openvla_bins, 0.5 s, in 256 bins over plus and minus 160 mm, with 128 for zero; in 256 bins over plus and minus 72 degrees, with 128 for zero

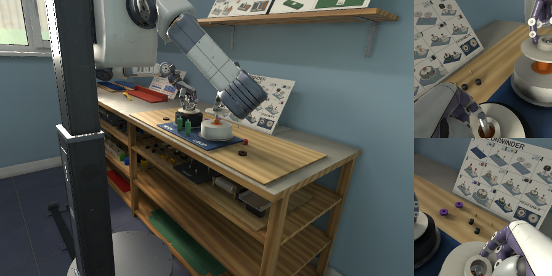R 51 -135 1138, -41 73 54, 57 -26 78, 20, tips 15 22 124, 15 71 125, 7 44 65, -10 43 58, -21 41 52. L -90 -156 1305, 3 99 -10, -98 1 -18, 20, tips 15 -23 125, 15 -71 125, 6 -44 65, -10 -42 58, -22 -41 53. Base. Camera 1208, 5 -94 -33

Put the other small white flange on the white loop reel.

126 155 138 128 128 128 14 128 128 128 128 128 128 128 128 128 128 128 128 128 128 128 128 128 128 128 128 128 12 128 128 128 128 128 128 128 128 128 128 128 128 128 128 128 128 128 128
